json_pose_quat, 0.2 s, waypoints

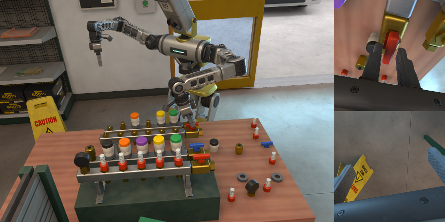R 320 -440 1099, 0 0 -100, 65 76 0, 110. L 467 309 999, -20 24 -95, -78 -63 0, 22. Base. Camera 1384 872 1759, -67 -51 -54, -58 81 -5
{"right": {"position": [0.320, -0.440, 1.099], "rotation": [0.000, -0.344, -0.939, -0.001], "gripper": 0.110}, "left": {"position": [0.467, 0.309, 0.999], "rotation": [0.069, -0.891, 0.426, 0.143], "gripper": 0.022}, "base": [0.000, 0.000, 0.000]}

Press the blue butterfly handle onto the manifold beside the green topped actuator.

{"left": {"position": [0.468, 0.309, 0.998], "rotation": [0.068, -0.891, 0.426, 0.144]}}
